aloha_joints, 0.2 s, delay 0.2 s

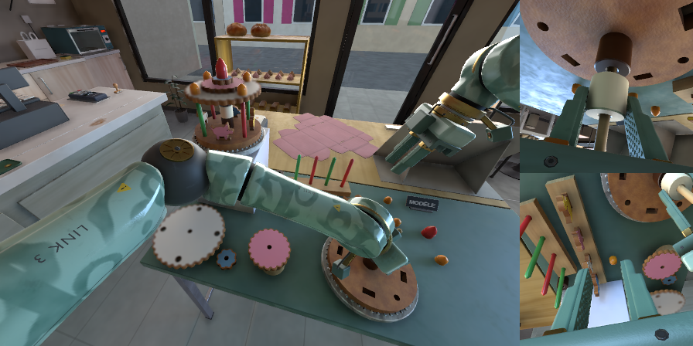R joints 94 61 -65 96 144 -120 -1, 502 -312 273, 6 32 -95, -98 19 0, 30. L joints 100 -19 -108 84 75 -46 61, 376 -287 116, 20 -60 -77, 95 32 0, 36. Torso joints 293. Base. Head 0 41. Camera 168 -1 536, 75 0 -66, 0 -100 0
[1.748, -0.335, -1.893, 1.458, 1.312, -0.811, 1.057, 0.33, 1.637, 1.072, -1.128, 1.673, 2.511, -2.097, -0.023, 0.27, 0.293, 0.000, 0.000, 0.000, -0.002, 0.719]

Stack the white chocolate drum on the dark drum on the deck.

[1.694, -0.332, -1.893, 1.444, 1.271, -0.825, 1.053, 0.31, 1.635, 1.072, -1.128, 1.673, 2.509, -2.095, -0.024, 0.27, 0.294, 0.000, 0.000, 0.000, -0.002, 0.719]
